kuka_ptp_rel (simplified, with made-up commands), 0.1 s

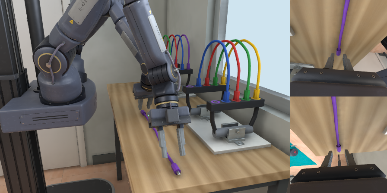R joints 12 37 -21 114 -81 32 -42, 374 -473 48, -1 -50 -87, 100 -1 0, 39. L joints -53 75 -9 76 -21 71 -23, 378 -82 47, -4 50 -87, -100 -8 0, 27. Torso joints 502. Base. Camera 185 -989 376, 20 93 -30, 98 -22 -1

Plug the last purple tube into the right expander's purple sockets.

R: PTP_REL {A1 0.70, A2 1.68, A3 -0.47, A4 -0.90, A5 -1.49, A6 -1.07, A7 1.49}
R: GRIP(27.3)
L: PTP_REL {A1 0.35, A2 0.85, A3 -0.16, A4 0.41, A5 -0.23, A6 -1.32, A7 0.26}
